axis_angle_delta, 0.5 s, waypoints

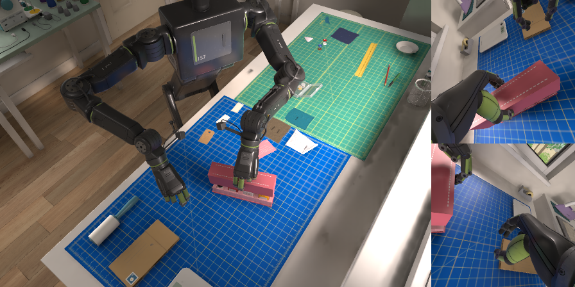R 517 -334 137, -1 1 -100, 98 18 -1, 36, tips 15 21 124, 24 72 125, 6 72 125, -10 41 66, -21 39 59. L 549 -111 132, -11 12 -99, -72 68 16, 49, tips 15 -13 124, 24 -77 125, 6 -77 125, -10 -43 56, -22 -41 51. Base. Camera 1107 -429 1102, -59 24 -77, 43 90 -5

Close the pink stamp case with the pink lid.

right position: 0.0 0.0 0.0; gripper: 3.6; thumb: 0.0 -0.1 0.0; index: 0.0 0.0 0.0; middle: 0.0 0.1 0.0; ring: 0.0 0.0 0.0; little: 0.0 0.0 0.0
left position: 0.1 0.1 -3.9; rotation: -0.83 0.46 0.32 0.1; gripper: 3.5; thumb: 0.1 -1.9 -0.3; index: -0.1 0.9 -0.1; middle: 0.0 1.0 -0.3; ring: 0.0 0.1 0.0; little: 0.1 0.0 0.0
base: 0.0 0.0 0.0
